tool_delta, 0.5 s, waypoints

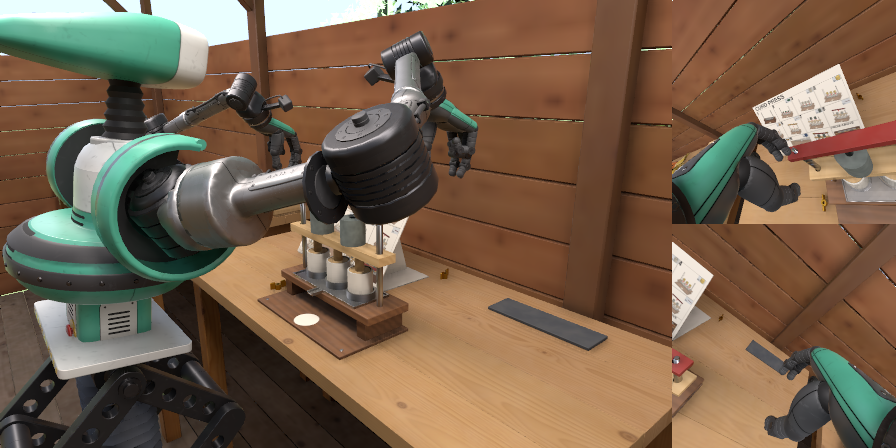R 184 166 863, 0 100 1, 81 0 59, 60, tips 15 9 124, 23 84 125, 6 84 125, -10 40 66, -21 39 59. L -127 207 1190, 5 100 9, -52 10 -85, 39, tips 15 -20 125, 24 -74 126, 7 -74 126, -10 -40 66, -22 -39 59. Base. Camera 553, -1 28 96, 100 3 0

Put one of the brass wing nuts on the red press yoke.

R500500500t500500500r500500500l500500500 L429499564503496466501t500500500i500500500r500500500l500500500 B500500500
